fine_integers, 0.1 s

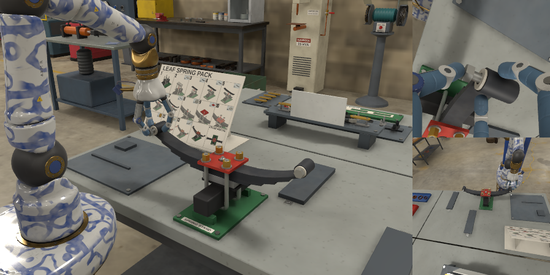R 407 2 1061, 7 0 -100, 100 1 7, 44, tips 0 -30 146, 26 15 147, -26 15 146. Base. Camera -306 -750 1441, 73 57 -38, 61 -79 -2
40708,167,106096,21771,21932,683,4429,0,-3020,14618,2629,1538,14650,-2582,1484,14628,0,0,0

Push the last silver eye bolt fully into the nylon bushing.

41703,157,106076,21756,21924,711,4443,0,-2995,14612,2596,1563,14677,-2595,1485,14623,-4,1,0
